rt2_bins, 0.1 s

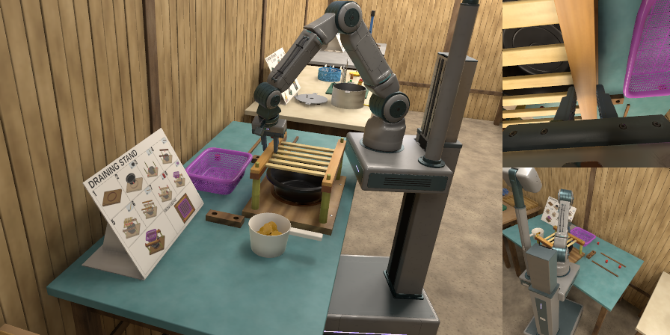R 489 127 182, -10 -33 -94, 96 -29 0, 29. Base. Camera 552 1534 771, 0 -90 -43, -100 -2 4

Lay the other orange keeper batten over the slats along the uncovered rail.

0 128 128 128 128 128 128 153 128 128 128
